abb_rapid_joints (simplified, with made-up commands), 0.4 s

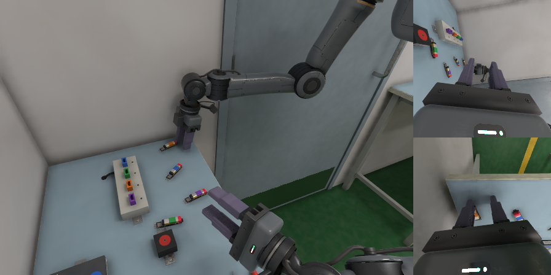R joints 16 2 20 78 -8 -83 -20, 546 -383 24, 21 1 -98, -12 99 -2, 38. L joints 51 24 -88 57 13 42 -47, 624 -10 172, 32 -95 1, -30 -10 95, 36. Torso joints 528. Base. Camera 767 233 547, -36 -71 -61, -90 44 2
T_ROB_R: MoveAbsJ [15.8,2.1,20.4,78.4,-8.0,-82.9,-19.8], v10, fine, tool0;
T_ROB_R: g_MoveTo 37.8;
T_ROB_L: MoveAbsJ [51.0,23.9,-87.6,56.8,12.9,41.5,-47.0], v10, fine, tool0;
T_ROB_L: g_MoveTo 35.5;
Set_torso [528.2];
Set_base [0.0,0.0,0.0];

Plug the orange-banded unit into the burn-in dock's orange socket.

T_ROB_R: MoveAbsJ [16.5,1.8,21.4,78.2,-8.6,-84.1,-20.4], v10, fine, tool0;
T_ROB_R: g_MoveTo 25.8;
T_ROB_L: MoveAbsJ [51.4,24.1,-88.3,57.2,13.6,41.2,-48.8], v10, fine, tool0;
Set_torso [527.1];
Set_base [0.2,-0.3,0.0];
